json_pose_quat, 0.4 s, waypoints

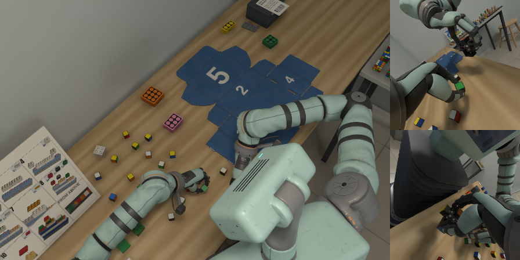R 330 -109 98, 0 0 -100, -60 80 0, 50, tips 13 11 104, 21 73 105, 6 73 105. L 390 -20 57, -14 -31 -94, -28 92 -26, 6, tips 13 -25 104, 13 -51 105, 6 -37 55. Base. Camera -49 246 1185, 47 -26 -84, -49 -87 -1
{"right": {"position": [0.330, -0.109, 0.098], "rotation": [0.001, 0.319, -0.948, -0.002], "gripper": 0.050, "thumb": [0.013, 0.011, 0.104], "index": [0.021, 0.073, 0.105], "middle": [0.006, 0.073, 0.105]}, "left": {"position": [0.390, -0.020, 0.057], "rotation": [0.092, 0.132, -0.976, 0.144], "gripper": 0.006, "thumb": [0.013, -0.025, 0.104], "index": [0.013, -0.051, 0.105], "middle": [0.006, -0.037, 0.055]}, "base": [0.000, 0.000, 0.000]}

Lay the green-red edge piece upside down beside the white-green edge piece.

{"right": {"position": [0.331, -0.108, 0.098], "rotation": [0.003, 0.316, -0.949, -0.002], "gripper": 0.036, "thumb": [0.018, 0.055, 0.087], "index": [0.019, 0.049, 0.102], "middle": [0.005, 0.049, 0.098]}, "left": {"position": [0.374, 0.001, 0.057], "rotation": [-0.029, -0.059, -0.987, 0.148], "gripper": 0.000, "thumb": [0.013, -0.036, 0.101], "index": [0.015, -0.040, 0.101], "middle": [0.006, -0.038, 0.053]}}
